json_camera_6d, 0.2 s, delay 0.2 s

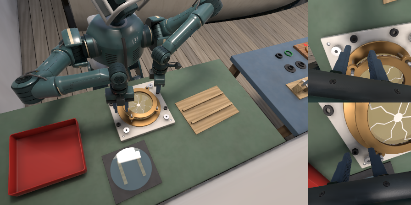R -147 30 798, -8 64 76, 98 -10 19, 35. L 20 -79 897, -4 54 84, 1 84 -54, 35. Base. Camera 1652, 11 -53 -84
{"right": {"position": [-0.147, 0.030, 0.798], "rotation": [-0.200, -0.758, 0.620, 0.976, -0.101, 0.191], "gripper": 0.035}, "left": {"position": [0.020, -0.079, 0.897], "rotation": [0.999, 0.011, 0.037, 0.010, 0.844, -0.536], "gripper": 0.035}, "base": [0.000, 0.000, 0.000]}

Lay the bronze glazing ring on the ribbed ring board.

{"right": {"position": [-0.138, 0.010, 0.837], "rotation": [-0.395, -0.633, 0.666, 0.918, -0.267, 0.292], "gripper": 0.035}, "left": {"position": [0.008, -0.053, 0.873], "rotation": [0.666, 0.537, -0.518, -0.745, 0.513, -0.427], "gripper": 0.035}, "base": [0.000, 0.000, 0.000]}
